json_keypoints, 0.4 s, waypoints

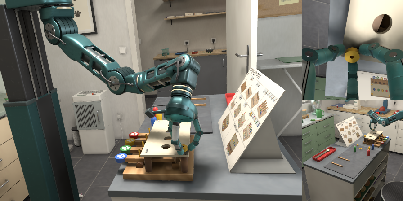R 558 -273 112, 0 1 -100, 31 95 1, 27, tips 0 -23 152, 19 11 152, -18 11 153. Base. Camera 612 -959 466, -19 94 -28, 98 17 -10
{"arm": {"points": [557.3, -274.0, 231.8, 550.4, -295.8, 111.6, 564.9, -250.6, 112.0], "thumb": [0.0, -23.4, 152.2], "index": [18.8, 10.9, 152.0], "middle": [-18.2, 10.5, 152.9]}, "base": [0.0, 0.0, 0.000]}

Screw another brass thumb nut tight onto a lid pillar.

{"arm": {"points": [557.4, -273.8, 231.5, 570.1, -289.7, 111.4, 544.9, -256.8, 111.6], "thumb": [0.0, -19.7, 152.0], "index": [16.4, 9.5, 152.1], "middle": [-14.9, 8.9, 152.2]}, "base": [0.1, 0.0, 0.000]}
